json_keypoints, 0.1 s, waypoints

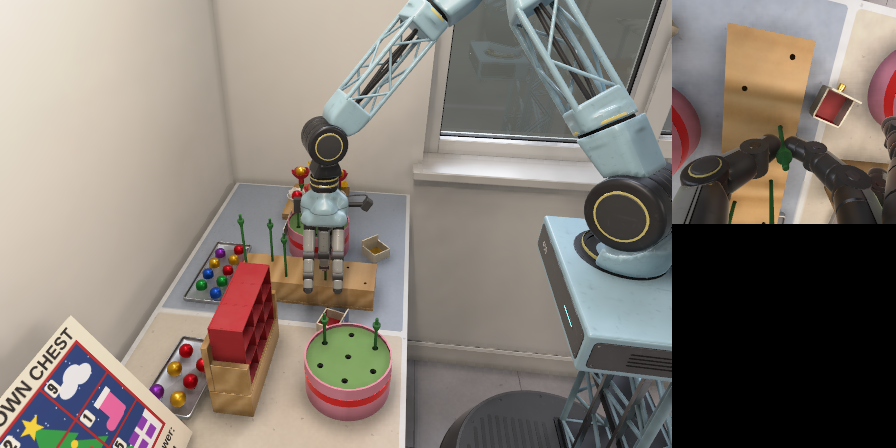R 633 -45 119, -1 9 -100, -14 99 9, 1, tips 0 -15 175, 30 106 171, 0 9 178, -30 106 172. Base. Camera 473 820 786, 13 -83 -54, -99 -16 0
{"arm": {"points": [634.5, -56.1, 238.4, 634.3, -55.2, 118.0, 631.4, -34.6, 119.9], "thumb": [0.0, -14.7, 175.3], "index": [30.3, 105.7, 171.0], "middle": [0.0, 9.4, 177.6], "ring": [-30.3, 106.1, 171.6]}, "base": [0.0, 0.0, 0.000]}

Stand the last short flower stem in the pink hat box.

{"arm": {"points": [635.3, -55.7, 283.4, 634.5, -54.9, 162.9, 631.7, -35.2, 164.8], "thumb": [0.0, -9.0, 173.1], "index": [30.3, 98.8, 174.4], "middle": [0.0, -0.8, 173.4], "ring": [-30.3, 108.5, 170.0]}}
